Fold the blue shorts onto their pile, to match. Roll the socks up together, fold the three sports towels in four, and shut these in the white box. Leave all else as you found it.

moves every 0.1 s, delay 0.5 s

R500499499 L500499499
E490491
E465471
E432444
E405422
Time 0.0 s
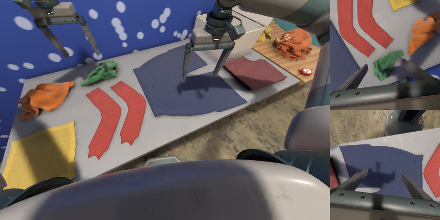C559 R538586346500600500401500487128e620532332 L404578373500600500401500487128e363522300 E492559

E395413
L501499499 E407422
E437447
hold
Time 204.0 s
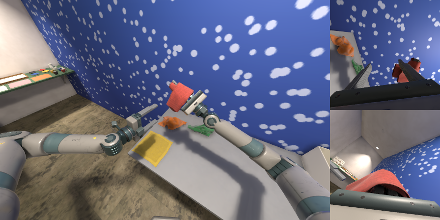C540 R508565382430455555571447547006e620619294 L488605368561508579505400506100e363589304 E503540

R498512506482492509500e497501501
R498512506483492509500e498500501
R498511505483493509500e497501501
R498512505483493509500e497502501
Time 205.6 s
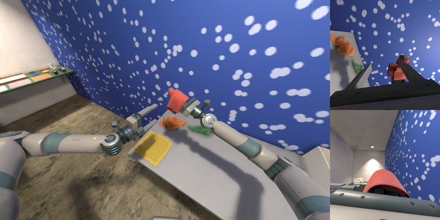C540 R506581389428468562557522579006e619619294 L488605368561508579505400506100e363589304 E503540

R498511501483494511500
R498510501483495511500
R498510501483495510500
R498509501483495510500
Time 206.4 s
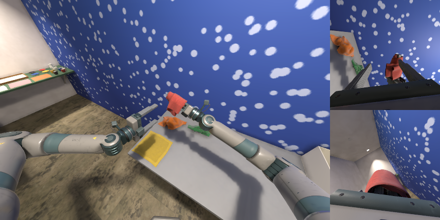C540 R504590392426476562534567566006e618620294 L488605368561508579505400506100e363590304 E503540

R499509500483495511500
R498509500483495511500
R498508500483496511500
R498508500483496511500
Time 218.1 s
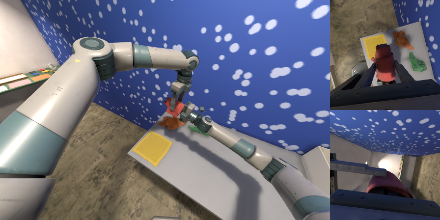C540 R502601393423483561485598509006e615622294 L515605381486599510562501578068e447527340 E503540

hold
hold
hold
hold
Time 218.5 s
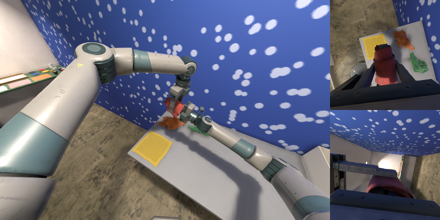C540 R502601393423483561485598509006e616621294 L515610381486599510562501578068e446530341 E503540

L499499499
Le502498499
L499499499500500499497
L499499499501500500496
L499499498500500500509
L499499498500500500497
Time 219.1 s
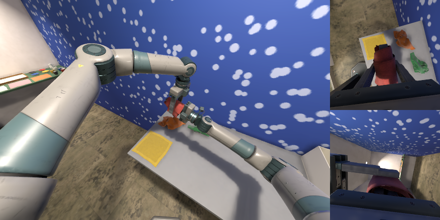C540 R502601393423483561485598509006e616621294 L514610381486599510562501578068e446530341 E503540

hold
hold
L498499499500500500497
hold
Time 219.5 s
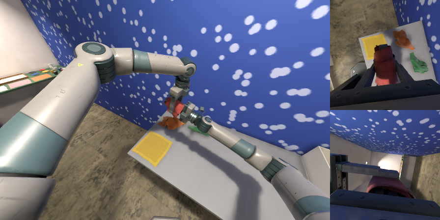C540 R502601393423483561485598509006e616622294 L515610382486599510562500578065e446529341 E503540

L499499499500500500497
L499499499
hold
hold
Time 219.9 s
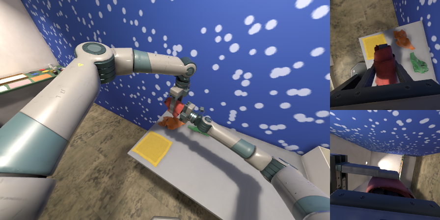C540 R502601393423483561485598509006e616622294 L515610381486599510562501578059e446529341 E503540

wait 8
R499499498500500500509
hold
L498499498501500500497
L498499498501500500496
L498499499500500500509
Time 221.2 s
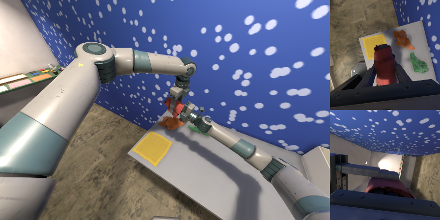C540 R502601393423483561485598509006e616621294 L515610382486599510562501578057e446529341 E503540

L499499499
hold
L499499498500500499509
hold
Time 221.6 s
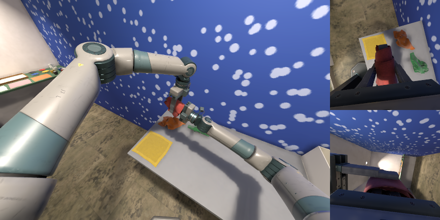C540 R502601393423483561485598509014e615622294 L514610381486598511562500578057e446529341 E503540

hold
L498499499500500500509
hold
L499500499501500500509
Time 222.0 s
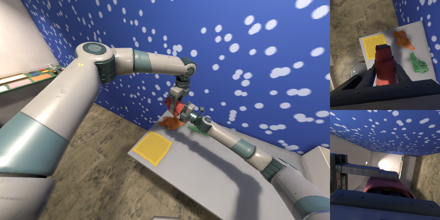C540 R502601393423483561485598509014e615622294 L515610381486599510562501578056e446529341 E503540

hold
L498499498500500500509
hold
L498499498500500500500
hold
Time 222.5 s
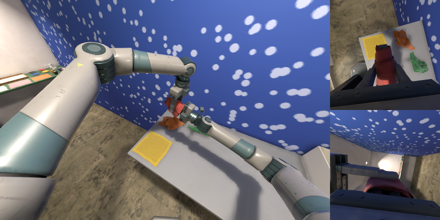C540 R502601393423483561485598509014e616622294 L515610382487599510562500578055e446529341 E503540

L499499499
L497499500
L495498502
L493498503
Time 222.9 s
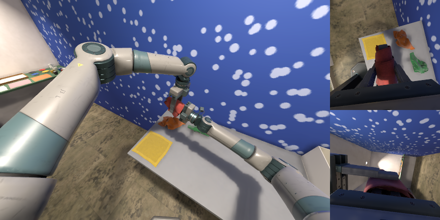C540 R502601393423483561485598509014e616622294 L514610381487599510562500578054e446529341 E503540

L492498504
R499499499 L491498504
L491497504
L491497504
L491497505
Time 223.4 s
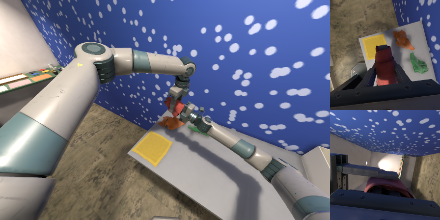C540 R502601393423483561485598509014e615622294 L514610382487599510562500578054e445529341 E503540

L491498505
L491498504
L491498504
L492497504
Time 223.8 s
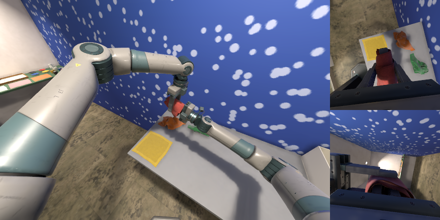C540 R502601393423483561485598509014e615622294 L512610384487599510563500578054e444529341 E503540

L494498503
L496498501
L497499499500500500509
hold
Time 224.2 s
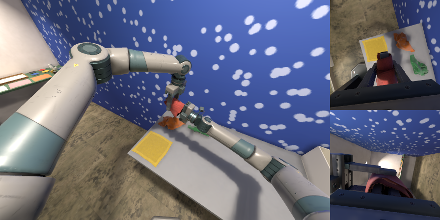C540 R502601393423483561485598509014e615622294 L509609386487599510562500578054e442529341 E503540

L498499499
hold
hold
L498499498500500500509
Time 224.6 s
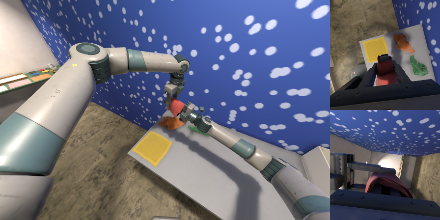C540 R502601393423483561485598509015e615622294 L508609387487599510562501578054e442529341 E503540

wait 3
L499499499
hold
R499499499500500500495 L499499499501500500510
L498499499501500500507
hold
hold
L499499498
hold
hold
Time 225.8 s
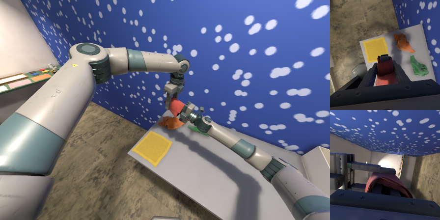C540 R502601393423483561485598509010e615622294 L508609387486599510562501578062e442529341 E503540

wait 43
L500499498
L501499497
L504500495
L507501492
L510501489
L512502488
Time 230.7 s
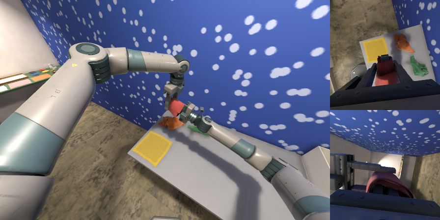C540 R502601393423483561485598509010e615622294 L508609387486598511562500578060e442529341 E503540

L512502488e512502500
L510502490e511502500
L507500492e509501500
Le505501500
